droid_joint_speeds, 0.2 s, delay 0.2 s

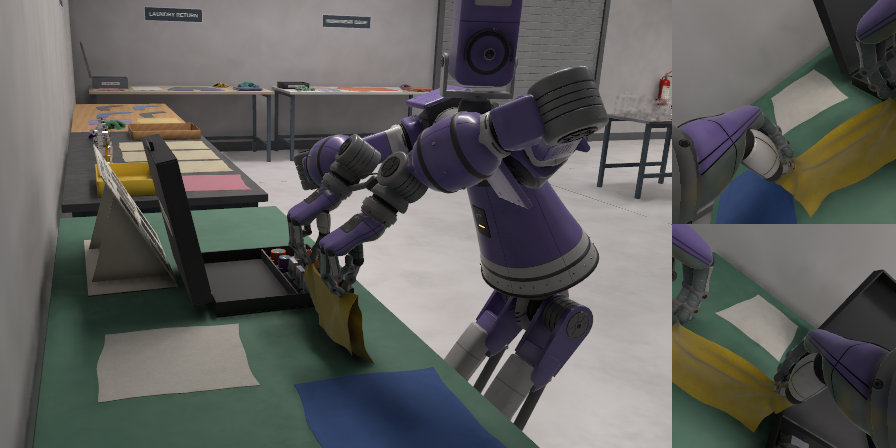R joints 97 13 -75 112 38 -105 82, 471 58 136, 0 0 -100, 100 2 0, 0, tips 17 38 123, 23 50 124, 8 47 125, -10 43 56. L joints -16 124 28 130 55 -48 85, 469 233 135, 0 0 -100, -100 -2 0, 0, tips 17 -37 123, 23 -52 124, 8 -46 125, -10 -43 56. Torso joints 434. Base. Camera 854 1246 556, -33 -90 -27, -94 34 3

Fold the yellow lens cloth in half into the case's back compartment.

[0.42, 0.03, -0.15, -0.03, 0.39, 0.11, 0.17, 0.99, 0.000, 0.000, 0.000, 0.000, 0.000, 0.000, 0.000, 0.000, 0.000, 0.000, 0.000, 0.000, 0.26, 0.02, 0.01, -0.01, 0.35, -0.04, -0.22, 1.00, 0.000, 0.000, 0.000, 0.000, 0.000, 0.000, 0.000, 0.000, 0.000, 0.000, 0.000, 0.000, -0.003, 0.000, 0.000, 0.00]
